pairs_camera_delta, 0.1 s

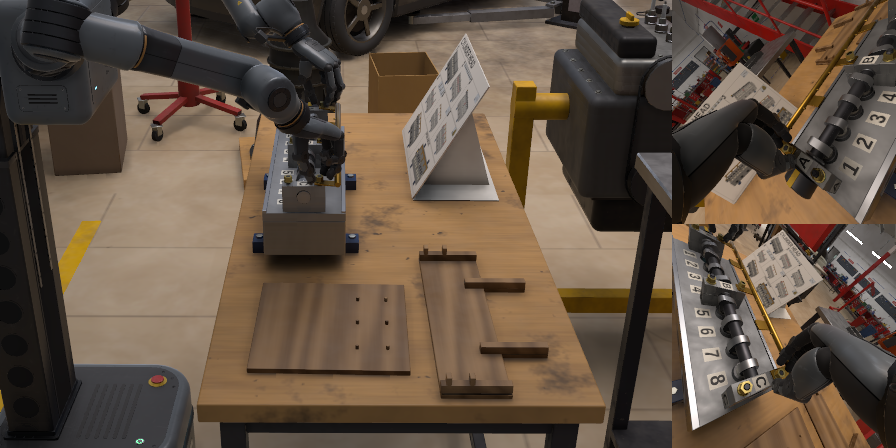R -32 -94 1693, 6 87 48, 76 -35 55, 20, tips 17 29 123, 25 65 124, 6 65 124, -13 40 66. L -34 -282 2066, 5 90 42, -90 -14 42, 20, tips 17 -29 123, 25 -65 125, 6 -65 125, -13 -40 66. Base. Camera 865, 0 -89 -45

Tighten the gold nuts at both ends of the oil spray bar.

R: position x=+0 y=+0 z=+0 rotation rx=+0.2 ry=-10.5 rz=-5.0 grip=+1 thumb thumb_x=+0 thumb_y=+0 thumb_z=+0 index index_x=+0 index_y=+0 index_z=+1 middle middle_x=+0 middle_y=+0 middle_z=+0 ring ring_x=+0 ring_y=+0 ring_z=+0 | L: position x=+2 y=+1 z=-1 rotation rx=+0.1 ry=-17.8 rz=-9.5 grip=-1 thumb thumb_x=+0 thumb_y=+0 thumb_z=+0 index index_x=+0 index_y=+0 index_z=+0 middle middle_x=+0 middle_y=+0 middle_z=+0 ring ring_x=+0 ring_y=+0 ring_z=+0 | base forward=+0 left=+0 turn_left=+0.0
